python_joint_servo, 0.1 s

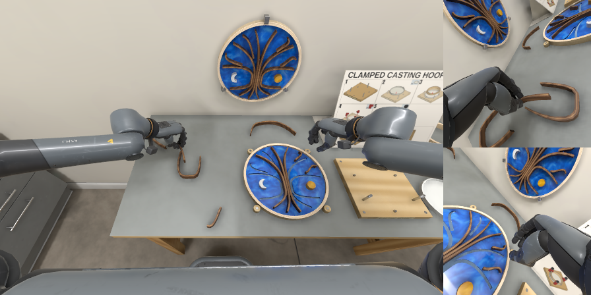R joints 69 109 -101 133 45 -24 53, 484 -330 132, 0 0 -100, 96 26 0, 16, tips 16 30 124, 25 63 125, 6 63 124, -13 40 67. L joints 57 78 -84 121 50 -25 31, 532 154 76, 5 -5 -100, -70 71 -7, 0, tips 16 -40 123, 24 -54 125, 6 -55 123, -13 -42 57. Torso joints 746. Base. Camera 124 -1 611, 59 -1 -81, -2 -100 0
right.servo_j([1.196, 1.902, -1.758, 2.326, 0.793, -0.427, 0.925])
right.gripper.move(0.016)
right.move_thumb(0.016, 0.030, 0.124)
right.move_index(0.025, 0.063, 0.125)
right.move_middle(0.006, 0.063, 0.124)
right.move_ring(-0.013, 0.040, 0.067)
left.servo_j([0.987, 1.356, -1.469, 2.111, 0.881, -0.441, 0.544])
left.gripper.move(0.000)
left.move_thumb(0.016, -0.040, 0.123)
left.move_index(0.024, -0.054, 0.125)
left.move_middle(0.006, -0.055, 0.123)
left.move_ring(-0.013, -0.042, 0.057)
torso.move(0.746)
base.move(0.000, 0.000, 0.000)

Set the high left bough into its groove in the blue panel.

right.servo_j([1.196, 1.902, -1.758, 2.325, 0.794, -0.426, 0.924])
right.move_index(0.025, 0.063, 0.124)
left.servo_j([0.942, 1.201, -1.402, 2.098, 0.708, -0.576, 0.712])
left.move_thumb(0.021, -0.067, 0.109)
left.move_index(0.023, -0.039, 0.118)
left.move_middle(0.006, -0.044, 0.117)
left.move_ring(-0.013, -0.041, 0.057)
